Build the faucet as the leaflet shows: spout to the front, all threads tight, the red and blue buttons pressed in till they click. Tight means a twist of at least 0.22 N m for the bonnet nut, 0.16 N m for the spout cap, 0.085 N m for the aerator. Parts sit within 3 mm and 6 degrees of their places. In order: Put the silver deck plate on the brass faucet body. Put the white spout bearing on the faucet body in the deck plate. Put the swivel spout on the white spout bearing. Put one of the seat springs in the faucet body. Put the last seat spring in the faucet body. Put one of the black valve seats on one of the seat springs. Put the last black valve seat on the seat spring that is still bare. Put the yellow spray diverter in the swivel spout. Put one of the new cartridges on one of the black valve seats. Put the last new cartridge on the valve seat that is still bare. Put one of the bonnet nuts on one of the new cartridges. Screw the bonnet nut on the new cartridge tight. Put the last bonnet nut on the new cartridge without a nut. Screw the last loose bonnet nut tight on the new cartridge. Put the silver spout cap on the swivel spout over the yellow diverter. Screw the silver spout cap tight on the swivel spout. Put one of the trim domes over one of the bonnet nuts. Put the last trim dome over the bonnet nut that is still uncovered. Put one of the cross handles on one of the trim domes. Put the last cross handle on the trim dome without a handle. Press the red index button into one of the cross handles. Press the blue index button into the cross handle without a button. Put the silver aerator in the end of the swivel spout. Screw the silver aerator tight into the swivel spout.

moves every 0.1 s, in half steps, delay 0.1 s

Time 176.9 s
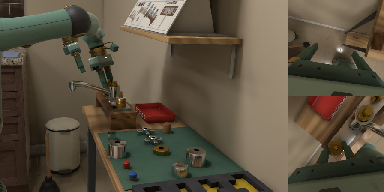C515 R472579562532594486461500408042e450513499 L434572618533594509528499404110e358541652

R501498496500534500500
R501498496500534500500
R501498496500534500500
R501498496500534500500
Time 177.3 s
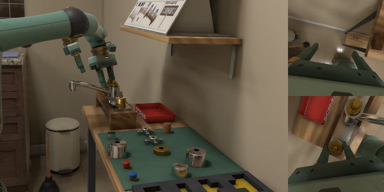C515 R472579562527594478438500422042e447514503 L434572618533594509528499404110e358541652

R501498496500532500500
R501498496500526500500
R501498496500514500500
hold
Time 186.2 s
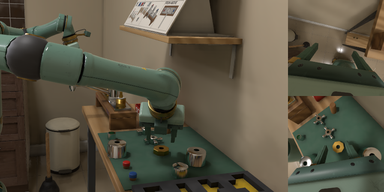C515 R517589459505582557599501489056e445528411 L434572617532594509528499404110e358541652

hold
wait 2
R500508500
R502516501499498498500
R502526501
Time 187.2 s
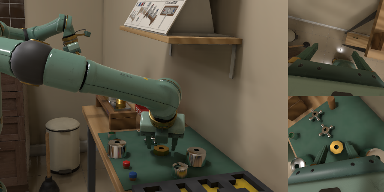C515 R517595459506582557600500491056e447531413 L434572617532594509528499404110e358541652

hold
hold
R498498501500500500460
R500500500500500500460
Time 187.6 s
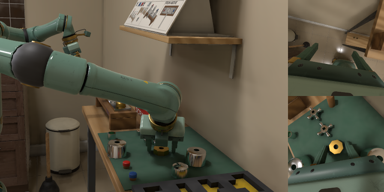C515 R518598459506582557600500490056e447531413 L434572618533594509528499404110e358541652

R500500500500500500460
R500500500500500500490
R498500501500500500490
R498500501500500500490
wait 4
R500484500
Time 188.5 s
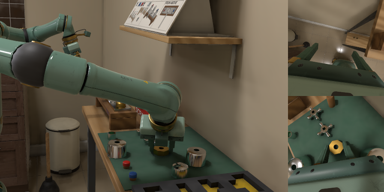C515 R518598459506582557600500490042e447531413 L434572618532594509528499404110e358541652

R498468501
R490460507500504500500
R480460516500512500500
R464460533498522501500
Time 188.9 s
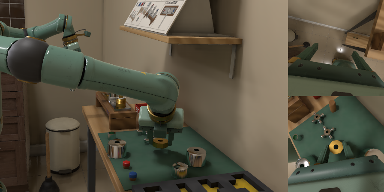C515 R516591460507582557599500488042e445529411 L434572618532594509528499404110e358541652

R448460549501530502500
R438462560500540500500
R436464565500550500500
R435466569501554502500
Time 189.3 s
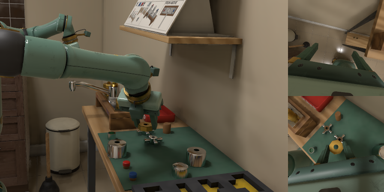C515 R505583471522583552592499462042e437524402 L434572617532594509528499404110e358541652

R437466570501554502500
R440466572501554502500
R443464575502556501500
R445464576502556499500
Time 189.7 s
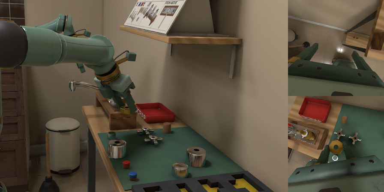C515 R491576487541583539569500428042e436520401 L434572617532594509528499404110e358541652

R448466578502552499500e564452583
R453470574500544500500e562448599
R457476567500536500500e552456599
R467482551500524500500e536470579
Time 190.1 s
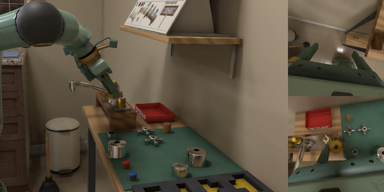C515 R480568504553582522539500408042e448511418 L434572618532594509528499404110e358541652

R478490533500512500500e520480553
R489494518501506502500
R496496507
R499498502
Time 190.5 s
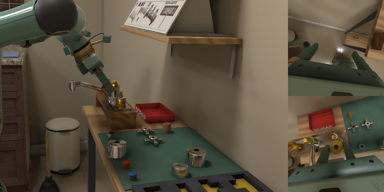C515 R476566511554582517530500405042e453506431 L434572618532594509528499404110e358541652

hold
hold
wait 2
R507498502501502498500
R520500505
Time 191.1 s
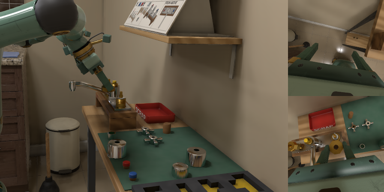C515 R476566511554583517530500405042e453506431 L434572618533594509528499404110e358541652

R534502511
R544500514
R537500512
R525500507501502498500
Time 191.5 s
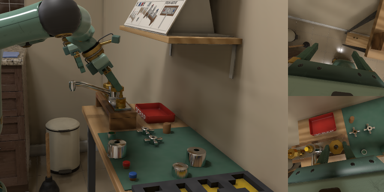C515 R485567513555582517529500404042e455507433 L434572618532594509528499404110e358541652

R511504503
R502510501
R500508500
hold
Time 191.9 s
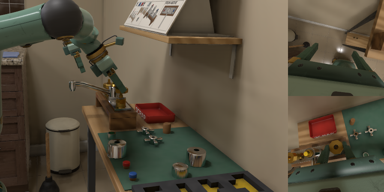C515 R487569514556581517528500404042e455509434 L434572618533594509528499404110e358541652

hold
R498498499
hold
R498502501
R498508501
R498510501
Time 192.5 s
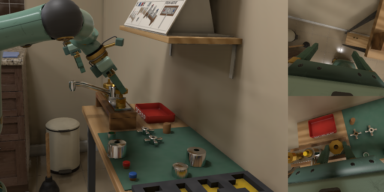C515 R487569514556581517528500404042e456509434 L434572618533594509528499404110e358541652

R500508500
R499508498
R498510499
R498510501
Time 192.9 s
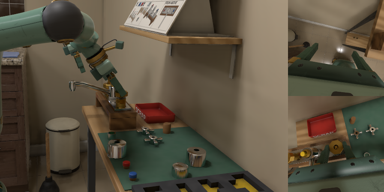C515 R487572514556581517528500404042e456510435 L434572618533594509528499404110e358541652

R498508501
R500508500
R499508498
R500498500
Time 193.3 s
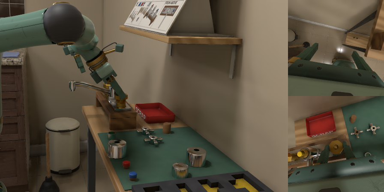C515 R487574514556581517528500404042e456512435 L434572617533594509528499404110e358541652

hold
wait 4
R498498501500504500500
R498498501500524500500
R500500500500548500500
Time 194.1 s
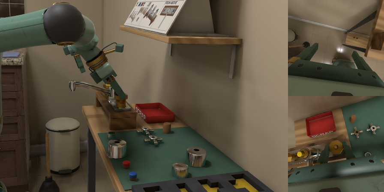C515 R487574514556581516527500404042e456512435 L434572617532594509528499404110e358541652

R499500498500572500500
R499500498500592500500
R498500499500602500500
R498500499500598500500
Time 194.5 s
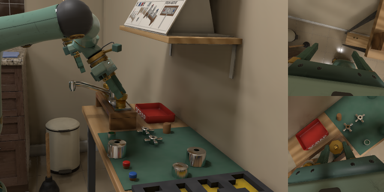C515 R487574513556581485475500403042e459509452 L434572618532594509528499404110e358541652

R496500499500580500500
R496502501500560500514
R499512498500530500500
R501520496501502502500
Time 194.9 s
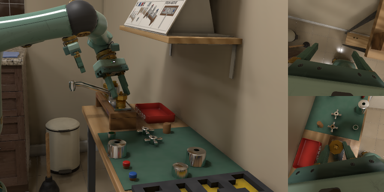C515 R487574513537581455423500436055e459509469 L434572617532594509528499404110e358541652

R503514497503476503500
R502504499505454503500
R502498501506424507500
R503498503505396511500
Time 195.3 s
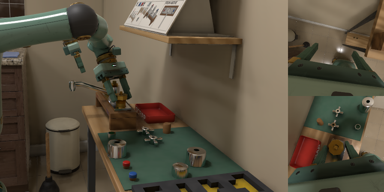C515 R487577513542583462434499425056e460511464 L434572618532594509528499404110e358541652

R499500504506384513500
R498500507504384513500
R497498505500384513500
R497500503495384512500e476516417
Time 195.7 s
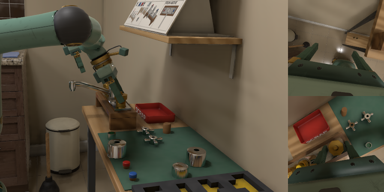C515 R487577514548588505511499401056e459514441 L434572617533594509528499404110e358541652

R497500503493384512500
R495498504493388510500e488498472
R496498501494398508500
R498498501493410504460
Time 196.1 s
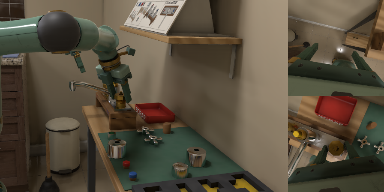C515 R486577515522592532584499445056e455515429 L434572618533594509528499404110e358541652

R496500501495436504460
R498498501496468501460
R500498500498508501490
R500498500500544500490
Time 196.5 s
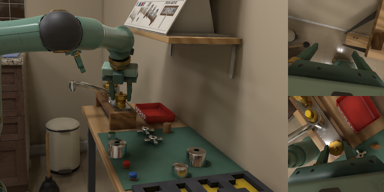C515 R486577515503594534600500491044e456516431 L434572618532594509528499404110e358541652

R502498499500576500490
R501500498500600500500
R501500498500612500500e506476529
R501500498500616500500
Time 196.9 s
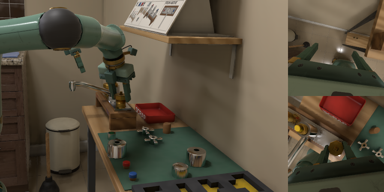C515 R486577515517594529587500450044e455514431 L434572617532594509528499404110e358541652

R501500496500616500500
R499500496500616500500
R497500497500618500500
R497500497500618500500
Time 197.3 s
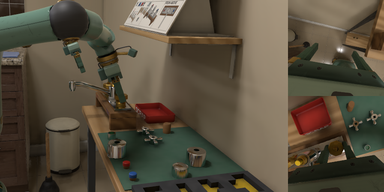C515 R487577514534594502506500400044e458510443 L434572618532594509528499404110e358541652

R496500499500608500500
R496500499500594500500
R496500501500566500500
R496500501500536500500
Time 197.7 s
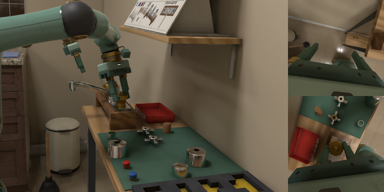C515 R487577513525594476432500427044e460510457 L434572617532594509528499404110e358541652

R497500503500516500500
hold
hold
R498498501
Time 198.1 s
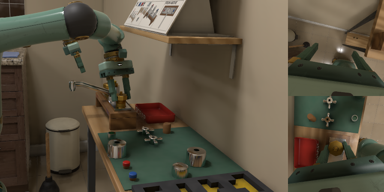C515 R487577512521594472420500440044e460511459 L434572617533594509528499404110e358541652

hold
hold
hold
R498498501
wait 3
R499498502502498499515
R499498502502492501512
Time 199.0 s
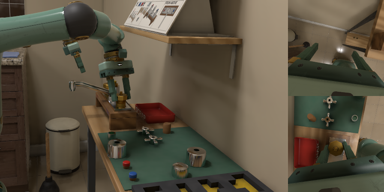C515 R487577512521594472420500440044e460511459 L434572618532594509528499404110e358541652

R499498502502474501500
R501498502500454500500
R502498501499424498500
R501500502502396499500
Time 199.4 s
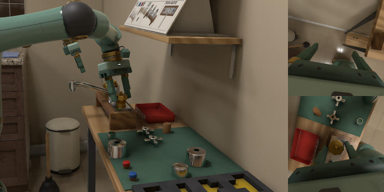C515 R487577513527594479440500420056e460510456 L434572618532594509528499404110e358541652

R499500502502386499500
R499498502500384500500
R499498504500384500500
R497500505502384499500
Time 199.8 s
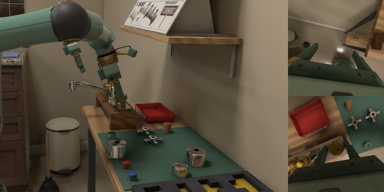C515 R487577514533594508523500403056e458511442 L434572618533594509528499404110e358541652

R497500503502384499500
R496498501502386499500
R496498501502396499500
R496500501500410500460
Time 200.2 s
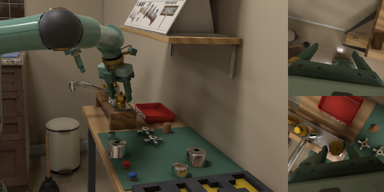C515 R486577515518594529584500446056e455515431 L434572617533594509528499404110e358541652

R498498501500440500460
R498498501502472499460e501496504
R500498500500512500490
R500498500500546500490
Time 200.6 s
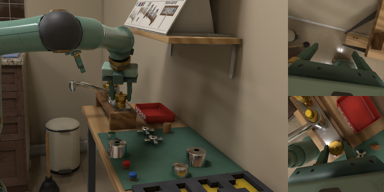C515 R486577515504594534599500489045e455516430 L434572617533594509528499404110e358541652

R502498499500578500490
R501498498501602502500
R501500498501612502500
R501500498501616502500
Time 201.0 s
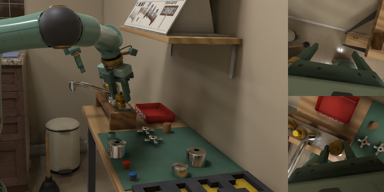C515 R487577514524594525573500431045e455513431 L434572618532594509528499404110e358541652

R499500496501618502500
R499500496501618502500
R497500497501616502500
R497500497501616502500
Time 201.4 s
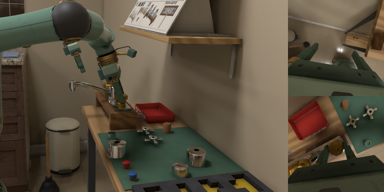C515 R487577513534594497492500400045e458510443 L434572618532594509528499404110e358541652

R496500499501606502500
R496500499500592500514
R496500501500560500511
R496498501501526502500
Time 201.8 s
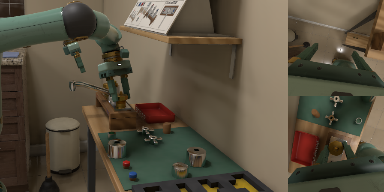C515 R487577513523594475426500432056e460511456 L434572617532594509528499404110e358541652

R498498501501492502500
R500500500500460500500
R502500499501426498500e495490462
R501498502502398499500
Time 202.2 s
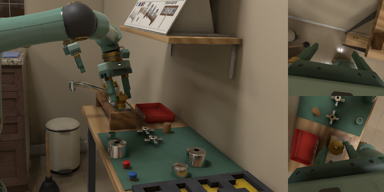C515 R487577513527594479438500421056e460511456 L434572618532594509528499404110e358541652

R499498502500386500500
R501498502500384500500
R499498504502384499500
R497500505502384499500
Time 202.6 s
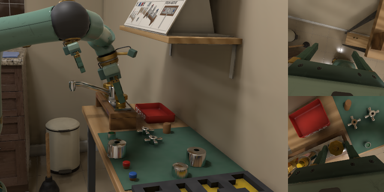C515 R487577514533594507520500402056e458510442 L434572618533594509528499404110e358541652

R497500503502384499500
R496498501500386500500e489512464
R496498501502394499500
R497498503502408499460
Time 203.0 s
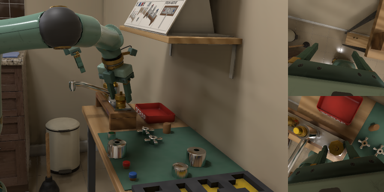C515 R486577515516594530588500453056e455514431 L434572617533594509528499404110e358541652

R498498501502438499460
R498500499500470500460
R499500498500508500490
R499500498500542500490
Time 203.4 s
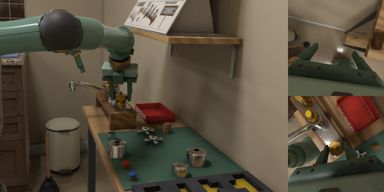C515 R486577515504594535599500489045e456516430 L434572618533594509528499404110e358541652

R501500498498576501490
R501500498499600502500
R501500496499612502500e506478529
R501500496501616502500
